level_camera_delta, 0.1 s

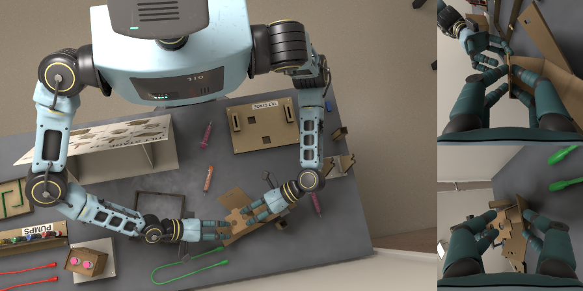R 9 1224 4, 89 45 -1, -45 89 1, 40, tips 19 -28 131, 19 28 131, -19 29 131, -19 -28 131. L 89 1205 46, -77 47 -42, 41 88 23, 0, tips 19 6 130, 19 -8 130, -19 -8 130, -19 5 131. Base. Camera 2101, 0 98 21, 100 0 0

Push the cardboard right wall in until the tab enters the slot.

R503499501500500501499t500500500i500500500m500499500r500500500 L500500500500500500500t500489495i500521488m500519490r500478486 B500500500
